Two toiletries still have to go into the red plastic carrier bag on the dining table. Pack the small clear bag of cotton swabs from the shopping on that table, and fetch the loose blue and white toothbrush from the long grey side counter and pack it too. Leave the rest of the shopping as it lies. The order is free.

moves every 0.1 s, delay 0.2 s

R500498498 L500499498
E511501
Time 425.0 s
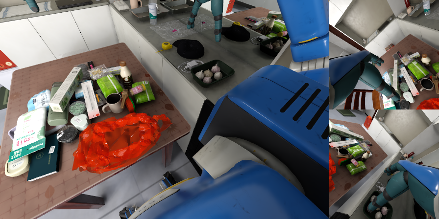C553 R532547362500600500439500579096t515488623i521606624m504606625e602555320 L423523346500600500561500421096t515512623i521394624m504394625e403509258 E462553

E536502
E567504
E589506
E593506
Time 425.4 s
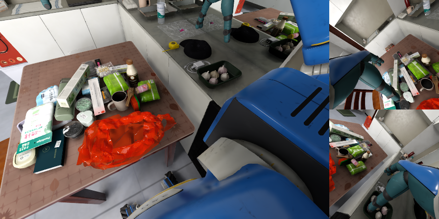C554 R548547357500600500449500586096t515488623i521606624m504606625e612555307 L438523355500600500551500414096t515512623i521394624m504394625e407509270 E469554

E574505
hold
hold
hold
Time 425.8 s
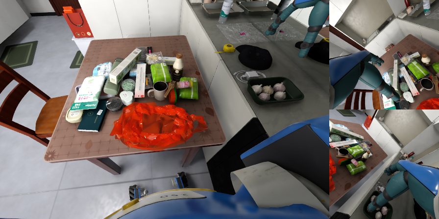C555 R586546336500600500479500598096t515488623i521606624m504606625e631555268 L480522369500600500521500402096t515512623i521394624m504394625e424508298 E488555

hold
hold
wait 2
B500501498
B500503490
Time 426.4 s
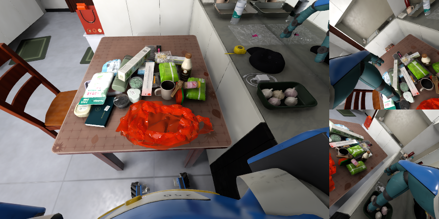C555 R590546332500600500483500599096t515488623i521606624m504606625e632555263 L486522369500600500517500401096t515512623i521394624m504394625e427508301 E490555

B501507478
B502511466
L498498498 B503514455
B503517445
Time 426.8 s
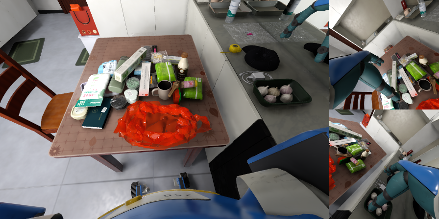C555 R589546332500600500483500599096t515488623i521606624m504606625e632554263 L486522369500600500517500401096t515512623i521394624m504394625e426508301 E490555

B504520437
B504522431
B504522426
B505523425
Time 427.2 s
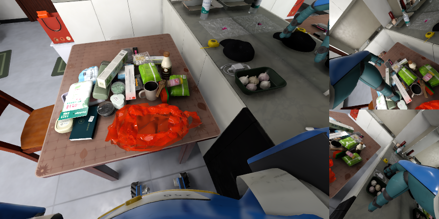C555 R589546332500600500483500599096t515488623i521606624m504606625e632554267 L486522369500600500517500401096t515512623i521394624m504394625e425508299 E490555

R500499499 B505523424
B505523425
B504522430
B504520436
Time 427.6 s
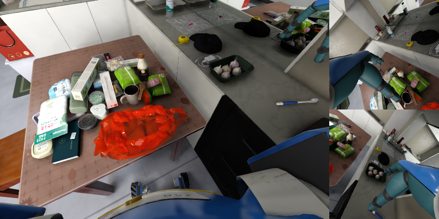C555 R590546332500600500483500599096t515488623i521606624m504606625e632555263 L486522369500600500517500401096t515512623i521394624m504394625e427508301 E490555

B503517444
B503514453
B502511463
B501508474
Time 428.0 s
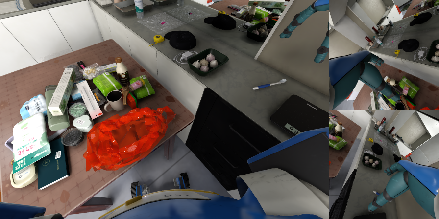C555 R590546333500600500483500599096t515488623i521606624m504606625e633555266 L486522369500600500517500401096t515512623i521394624m504394625e427508300 E490555

B500504488
hold
hold
hold
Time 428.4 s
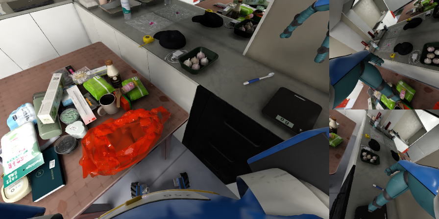C555 R590546333500600500483500599096t515488623i521606624m504606625e633555263 L486522369500600500517500401096t515512623i521394624m504394625e428508301 E490555

hold
Ri499500500m500491500
Ri497500500m500470494
Ri495500500m501447474
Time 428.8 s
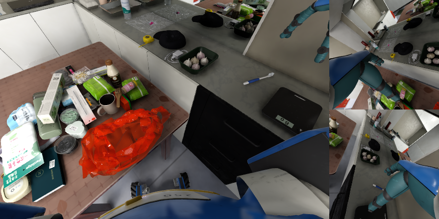C555 R590546333500600500483500599096t515488623i521606624m504604625e632555263 L486522369500600500517500401096t515512623i521394624m504394625e427508301 E490555

Ri495500500m502449453
Rm502470457
Rm501490474
Rm501499492
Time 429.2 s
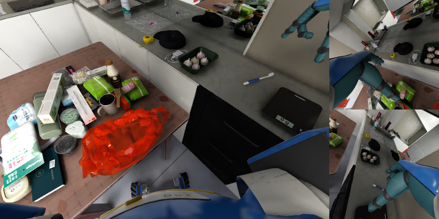C555 R590546332500600500483500599073t515488623i516605624m505548590e632555263 L486522369500600500517500401096t515512623i521394624m504394625e427508301 E490555

Rm500499498
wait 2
R500499499t500501501i500498501 L498499499t500499500i500501500m500501500
R502503502t500512501i500483499 L491505501500502501500t500489501i500512501m500512500
R504508506500499500500t500513501 L482512503501504502500i500513501
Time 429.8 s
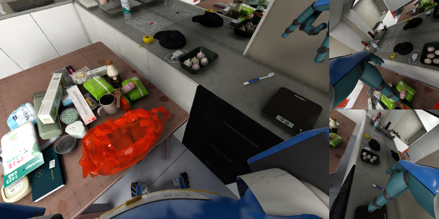C555 R590546332500600500483500599072t515488623i515605624m506543575e632555263 L486522369500600500517500401096t515512623i521394624m504394625e427508301 E490555

R505512509500498500500t500513501i500487495 L472520506501506502500t500486501i500513500m500512500
R506514511500498500500t500507499i501487483 L464525509501507503500t500488500i500510500m500512500
R508517513500498500500t500503497i501489485 L459529510501508504500t500490501i500505501m500503500
R510519514501498500500t500506493i501490489 L458531510501509504500t500496500i500504500m500503500
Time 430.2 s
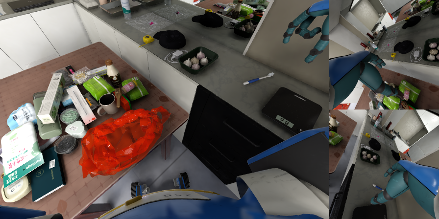C555 R592552336500600499481501598046t515503625i515584618m506543575e632558263 L475530373496600501509502400071t515496625i521411625m504409625e417515300 E490555

R511521515501498500500t501511485i501492497 L458531510500509504500t500492500i500506500m500503500
R512522517500497500500t500511484i500495499 L458531510500509504500t501481498i500514499m500508499
R512523517500497500500t500510488i500496500 L457531510501509504500t500498500i500502500m500502500e472519488
R512523517501497499500t500510495i500498500 L457531510501509504500t500507500i500495500m499500500e474518487
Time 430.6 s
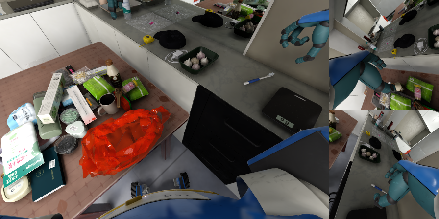C555 R597560342500600500478500598030t516512615i517572608m506543575e632562262 L460542377491600502497502400059t515489625i521417626m504413625e407522298 E490555

R512523517501497499500t499500501i500497500m500500499 L458530510501509504500m500498500e478518488
R512523517500498500500t500505499i501491497m500500497 L458531510501509504500e481519489
R512523517500498500500t501502499i500500501m500501500 L457532511501509504500e482519488
R512524517501497500500t502504499i500502501m500500501 L457532511501509504500
